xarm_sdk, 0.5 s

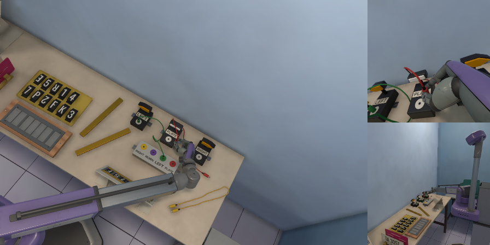R 759 -346 94, 23 84 -50, 97 -26 0, 0, tips 15 39 122, 17 62 122, 7 32 70, -8 29 64, -17 31 56. Camera 186 -455 1504, 43 8 -90, 48 -86 15
arm.set_servo_cartesian([759.1, -345.8, 94.2, 179.5, -60.2, 75.5])
arm.set_gripper_position(0)
arm.move_thumb(14.9, 39.2, 121.6)
arm.move_index(16.6, 61.7, 122.2)
arm.move_middle(6.9, 32.3, 69.5)
arm.move_ring(-7.6, 29.2, 63.8)
arm.move_little(-16.9, 31.0, 56.3)

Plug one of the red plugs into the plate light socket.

arm.set_servo_cartesian([758.9, -345.7, 90.2, 179.8, -59.9, 75.2])
arm.move_thumb(15.9, 47.2, 118.6)
arm.move_index(16.6, 54.7, 120.2)
arm.move_middle(6.9, 32.3, 69.3)
arm.move_ring(-8.0, 28.8, 63.1)
arm.move_little(-16.2, 31.1, 56.7)
